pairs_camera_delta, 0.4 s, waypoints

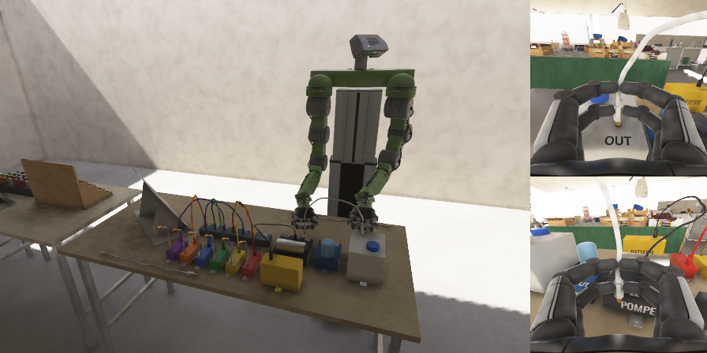R 178 219 1348, -8 43 -90, -100 0 9, 0, tips 19 -7 129, 18 7 130, -18 12 129, -18 -12 129. L 386 197 1196, -33 38 -87, -94 -10 31, 0, tips 19 8 129, 18 -7 131, -18 -11 130, -18 13 129. Base. Camera 827, -3 -93 -38

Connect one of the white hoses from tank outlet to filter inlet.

R: position x=+0 y=+0 z=+0 thumb thumb_x=+0 thumb_y=+16 thumb_z=-12 index index_x=+0 index_y=-27 index_z=-21 middle middle_x=+0 middle_y=-26 middle_z=-19 ring ring_x=+0 ring_y=+27 ring_z=-19 | L: position x=+1 y=+12 z=+5 rotation rx=+0.1 ry=+0.0 rz=+0.0 thumb thumb_x=+0 thumb_y=-17 thumb_z=-12 index index_x=+0 index_y=+27 index_z=-23 middle middle_x=+0 middle_y=+27 middle_z=-20 ring ring_x=+0 ring_y=-26 ring_z=-20 | base forward=+0 left=+0 turn_left=+0.0
